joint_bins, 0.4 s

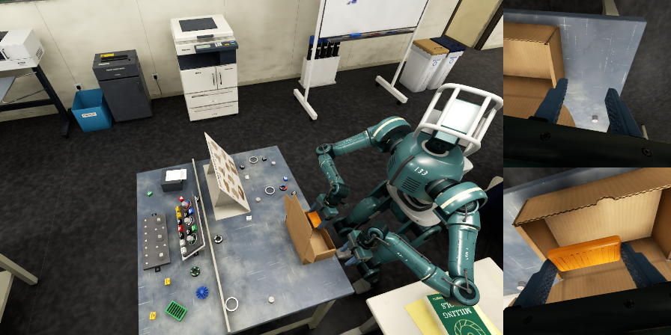R joints 59 18 -71 103 41 -98 73, 478 -27 885, 39 0 -92, 1 100 0, 83. L joints 63 53 -67 120 61 -87 52, 454 198 923, 33 -6 -94, 18 98 0, 50. Torso joints 387. Base. Camera 985 564 2009, -20 -65 -73, -96 28 1

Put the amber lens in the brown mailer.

123 129 119 121 122 142 129 183 128 128 128 128 128 128 128 116 127 128 128 128
